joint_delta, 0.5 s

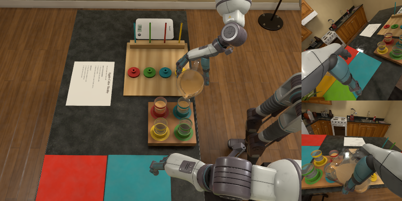R joints 121 19 -117 124 51 -64 142, 562 146 165, 10 42 -90, 97 -23 -1, 104, tips 21 -11 153, 30 115 155, 6 113 155. L joints -5 100 19 89 111 -62 -18, 598 638 296, -1 -1 -100, -95 32 0, 119, tips 21 14 152, 30 -130 154, 6 -130 154. Torso joints 566. Base. Camera 660 901 1125, 6 -54 -84, -99 -12 1

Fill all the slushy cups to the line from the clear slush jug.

R516451529469551484493485t502531505i500472500m500490500 L502499500501498499501500 B500500500
